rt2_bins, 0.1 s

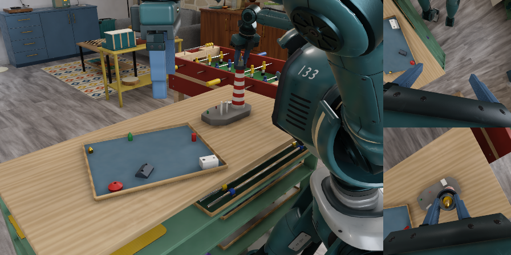R 182 -707 242, 12 -26 -96, -88 -48 2, 33. L 383 163 452, 0 0 -100, 0 100 0, 110. Base. Camera 308 679 622, 6 -89 -45, -100 -6 -1

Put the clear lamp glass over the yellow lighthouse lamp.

0 128 128 128 129 128 128 146 128 128 128 128 128 128 0 128 128 128
